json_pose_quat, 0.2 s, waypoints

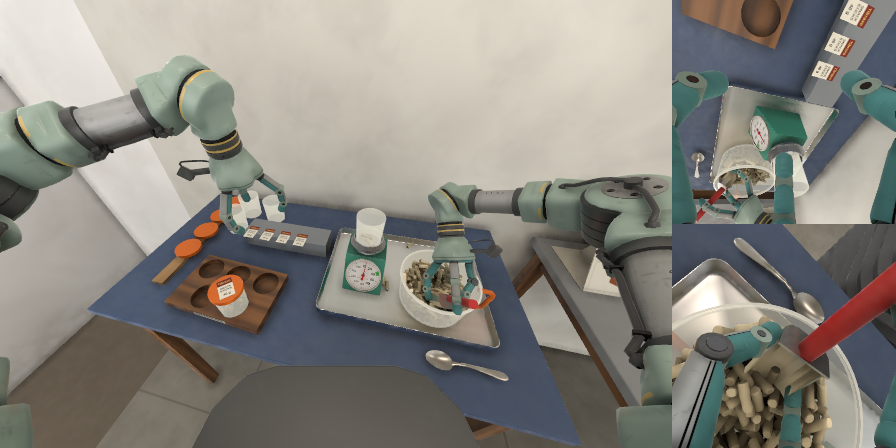R 400 -286 890, -72 -4 -70, -7 100 1, 88, tips 0 -11 147, 67 40 145, -53 42 145. L 514 180 1068, 16 -7 -98, 80 60 9, 96, tips 0 56 146, 48 -28 146, -49 -28 146. Base. Head 0 40. Camera 112 0 1370, 76 0 -65, 0 -100 0
{"right": {"position": [0.400, -0.286, 0.890], "rotation": [0.389, 0.034, -0.920, 0.010], "gripper": 0.088, "thumb": [0.000, -0.011, 0.147], "index": [0.067, 0.040, 0.145], "middle": [-0.053, 0.042, 0.145]}, "left": {"position": [0.514, 0.180, 1.068], "rotation": [0.087, 0.448, 0.890, 0.005], "gripper": 0.096, "thumb": [0.000, 0.056, 0.146], "index": [0.048, -0.028, 0.146], "middle": [-0.049, -0.028, 0.146]}, "base": [0.000, 0.000, 0.000], "head": [0.000, 0.699]}

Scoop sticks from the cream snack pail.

{"right": {"position": [0.441, -0.294, 0.860], "rotation": [0.323, 0.028, -0.946, 0.022], "gripper": 0.074, "thumb": [0.000, 0.012, 0.133], "index": [0.066, 0.031, 0.146], "middle": [-0.048, 0.021, 0.147]}, "left": {"position": [0.514, 0.179, 1.069], "rotation": [0.086, 0.447, 0.890, 0.005], "gripper": 0.097, "thumb": [0.000, 0.057, 0.146]}, "base": [0.000, 0.000, -0.001], "head": [0.001, 0.699]}
